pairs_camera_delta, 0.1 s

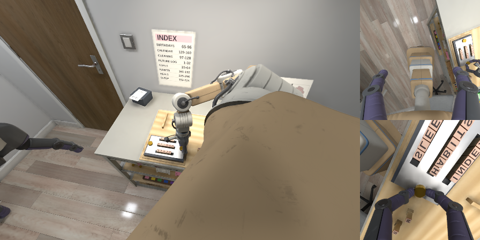R 10 149 706, -1 64 77, -31 -73 61, 20, tips 0 -18 146, 0 18 146. L -289 118 278, 0 64 77, 50 -66 56, 126, tips 0 75 146, 0 -74 147. Base. Head -60 50. Camera 698, 0 -64 -77

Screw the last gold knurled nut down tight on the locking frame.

R: position x=+0 y=-1 z=+0 rotation rx=-0.1 ry=-2.2 rz=-2.7 grip=+2 thumb thumb_x=+0 thumb_y=-2 thumb_z=+0 index index_x=+0 index_y=+2 index_z=+0 | L: position x=+0 y=+0 z=+0 | base forward=+0 left=+0 turn_left=+0.0 | head pan=+0.1 tilt=+0.0
